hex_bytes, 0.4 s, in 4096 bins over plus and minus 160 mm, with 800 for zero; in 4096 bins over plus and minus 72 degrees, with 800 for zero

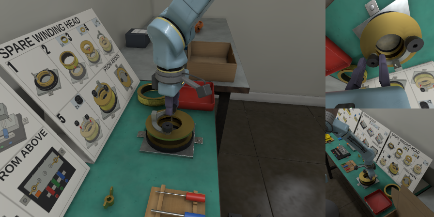R 17 316 463, 0 100 -1, -43 -1 -90, 31. Camera 1171, 0 56 83, 100 1 0

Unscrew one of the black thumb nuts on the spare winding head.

7687C27FD7FE7FCD6A914
